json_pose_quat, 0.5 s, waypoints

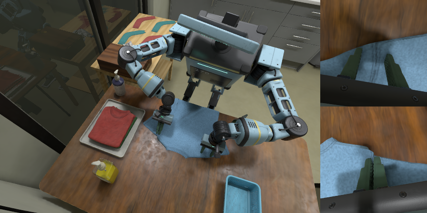R 548 -142 25, 61 4 -79, 8 -100 1, 3. L 540 146 17, 18 0 -98, 5 -100 1, 42. Base. Camera 924 11 871, -53 -22 -82, -43 90 4
{"right": {"position": [0.548, -0.142, 0.025], "rotation": [0.007, -0.946, -0.039, -0.323], "gripper": 0.003}, "left": {"position": [0.540, 0.146, 0.017], "rotation": [0.004, 0.996, 0.024, 0.090], "gripper": 0.042}, "base": [0.000, 0.000, 0.000]}

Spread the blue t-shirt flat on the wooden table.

{"right": {"position": [0.548, -0.143, 0.025], "rotation": [0.009, -0.945, -0.042, -0.323], "gripper": 0.000}, "left": {"position": [0.540, 0.142, 0.014], "rotation": [0.003, 0.995, 0.029, 0.090], "gripper": 0.032}, "base": [-0.001, 0.000, 0.000]}
